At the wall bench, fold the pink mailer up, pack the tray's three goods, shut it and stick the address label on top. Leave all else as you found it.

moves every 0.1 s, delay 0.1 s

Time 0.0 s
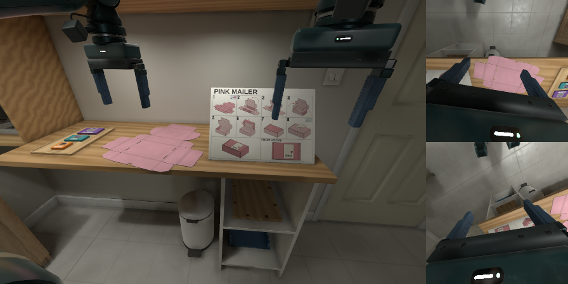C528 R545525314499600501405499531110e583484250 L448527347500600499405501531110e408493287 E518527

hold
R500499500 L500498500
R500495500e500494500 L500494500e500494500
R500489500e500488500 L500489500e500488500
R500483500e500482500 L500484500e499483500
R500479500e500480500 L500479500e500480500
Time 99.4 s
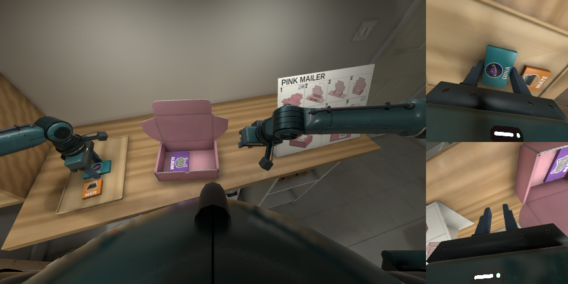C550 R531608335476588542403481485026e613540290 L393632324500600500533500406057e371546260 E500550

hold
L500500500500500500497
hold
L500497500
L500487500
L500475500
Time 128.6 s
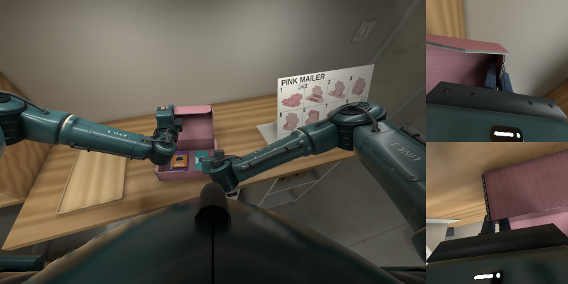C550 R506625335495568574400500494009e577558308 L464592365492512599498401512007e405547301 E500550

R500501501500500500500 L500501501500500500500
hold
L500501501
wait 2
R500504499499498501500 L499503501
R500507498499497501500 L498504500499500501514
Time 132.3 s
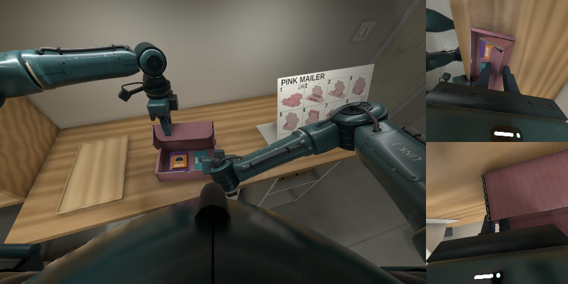C550 R506625335494568573400500492009e577558307 L466595338501599489493511599026e404532302 E500550

R500507498499499500517
hold
hold
hold
R501497497
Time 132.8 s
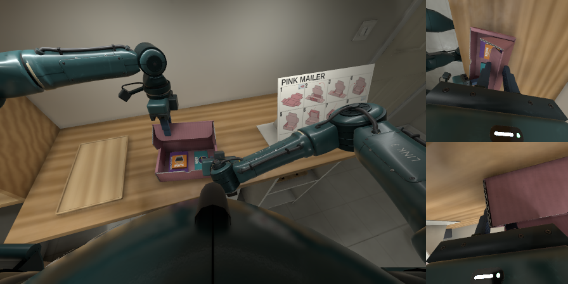C550 R506627334494568573400500491026e577559307 L466595338501599488493512599026e404532301 E500550

R502481482
R507464467499500501500e508486501 L499503500503500501500
R522459472495498502500e531472497 L500507492512500502500
R538464488491496504500e557465485 L501512484522500502500
R550469501487494505500e579459468 L501515481527501502500
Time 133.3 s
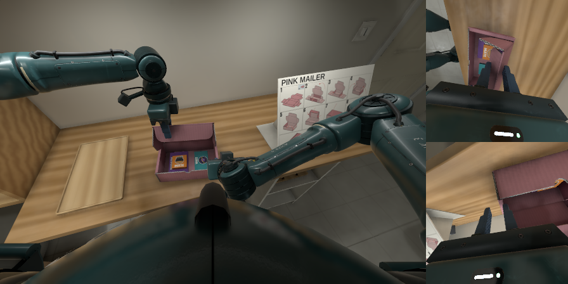C550 R512613324490571569401497489026e583553307 L466596336499600499492501600026e403531300 E500550

R555473507486492504514e581458453 L502516481528501502500
R555479513491485497500e568462447 L502519482528501502500
R554485517498477488500e551468449 L502521483527500502500
R554489521502473483500 L502522486527500502500
R555490520502472482500 L502522488527501502500
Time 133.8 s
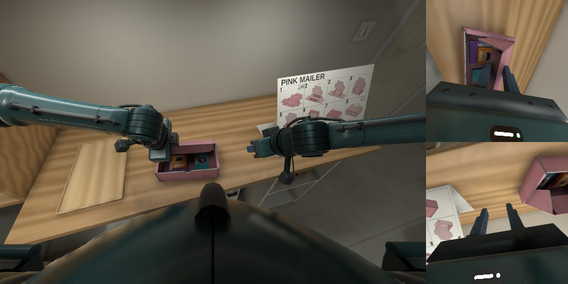C550 R540602329480582554407501464040e618534284 L466605327495588547493453588026e397534297 E500550

R557490518502472481500 L502523490528501502500e520534512
R559490514503472481500 L503521492524501501507
R561490506505473481500e522511451 L503513494504501499500
R563490498506474482500e520521446 L502505496482500498500
R565491489506475482500 L501499498470499498500
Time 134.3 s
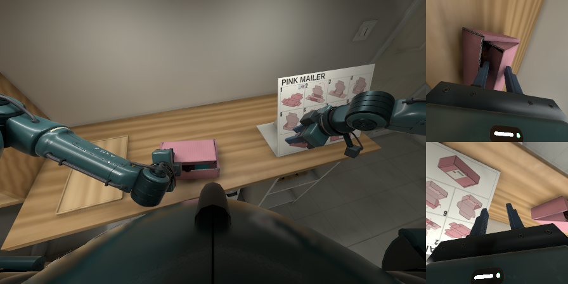C550 R571596335482586549440529426040e632530260 L467614322494571570495430571034e403547300 E500550

R564493484506477483500 L502498497468500498512
R563493481507479484500 L501499495467500497500
R562492479507479485500 L501499493467500496517
R561492479507479485500 L500501490471501492500
R562493479507479485500e492520455 L499504489477501488500
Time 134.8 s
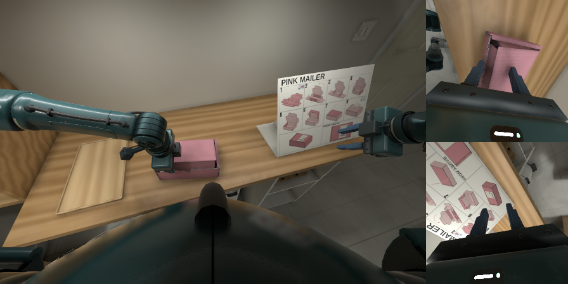C550 R604592325485584552483549415040e636543229 L468613319499598520492480598060e398537297 E500550

R562493479507479485500e490519463 L497512491489501485500
R557492480506480486500e491515473 L496518494500502484500
R535495488504487491500e494509484 L496520496507502484500
R513499496e498504495 L496518498509502484500
R501500501 L498511499507501489500
